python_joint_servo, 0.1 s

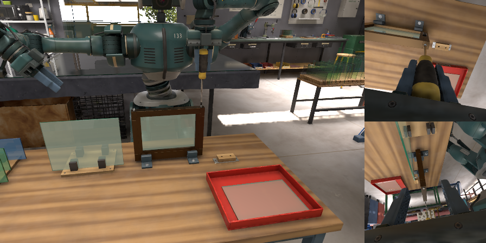R joints 106 81 -94 89 -46 99 -82, 391 -377 1076, -9 65 -76, -99 -14 0, 53. L joints 131 31 -108 105 125 -87 62, 393 104 1120, 0 1 -100, 8 100 1, 29. Torso joints 381. Base. Camera 1179 -112 1279, -90 17 -41, 18 98 1
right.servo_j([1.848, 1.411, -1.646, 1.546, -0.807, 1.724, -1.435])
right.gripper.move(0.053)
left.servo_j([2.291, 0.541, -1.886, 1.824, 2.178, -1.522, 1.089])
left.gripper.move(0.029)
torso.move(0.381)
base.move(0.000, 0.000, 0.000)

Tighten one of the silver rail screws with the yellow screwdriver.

right.servo_j([1.850, 1.410, -1.644, 1.545, -0.806, 1.726, -1.433])
left.servo_j([2.223, 0.548, -1.810, 1.819, 2.138, -1.571, 0.598])
left.gripper.move(0.001)
